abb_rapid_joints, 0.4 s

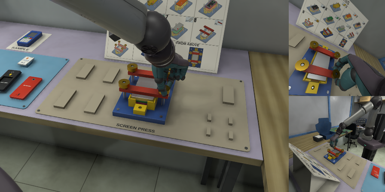R joints -34 28 -44 108 69 29 -70, 564 34 77, 0 1 -100, 97 23 0, 19, tips 3 30 122, 24 62 124, 7 66 125, -10 42 56, -22 42 51. Torso joints 614. Camera 105 -317 503, 58 53 -62, 68 -73 2
MoveAbsJ [-34.0,28.1,-43.9,108.4,69.4,29.3,-70.1], vmax, fine, tool0;
g_MoveTo 19.2;
Set_thumb [3.0,29.6,122.2];
Set_index [24.1,61.7,124.4];
Set_middle [7.0,65.9,124.9];
Set_ring [-10.1,41.7,56.1];
Set_little [-21.8,41.6,50.9];
Set_torso [613.9];

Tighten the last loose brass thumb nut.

MoveAbsJ [-36.4,28.1,-45.4,108.9,67.3,27.0,-64.4], vmax, fine, tool0;
g_MoveTo 2.6;
Set_thumb [28.9,65.2,107.1];
Set_index [21.0,49.0,119.6];
Set_middle [4.8,46.4,115.9];
Set_ring [-10.1,43.7,56.1];
Set_little [-21.4,41.6,50.6];
